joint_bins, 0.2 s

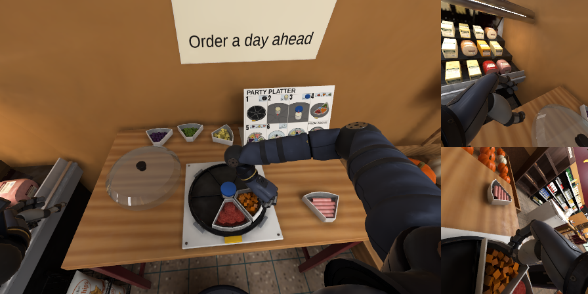R joints 69 39 -103 96 87 -107 -169, 373 -262 920, -17 1 -98, -66 -74 11, 0, tips 16 40 123, 23 51 124, 7 51 124, -10 43 56, -22 42 51. L joints -14 63 -9 127 -1 -60 136, 499 373 1046, 70 -33 -64, -42 -91 0, 52, tips 15 -13 124, 24 -80 125, 6 -80 125, -10 -40 66, -22 -39 60. Torso joints 835. Base. Head -17 47. Camera 127 -23 1545, 65 -20 -74, -29 -96 0

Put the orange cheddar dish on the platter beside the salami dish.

133 126 121 126 131 134 127 0 128 128 128 128 128 128 128 128 128 128 128 128 128 128 128 129 128 128 127 128 128 128 138 128 128 128 128 128 128 128 128 128 128 128 128 128 128 128 128 128 128 128 128 128
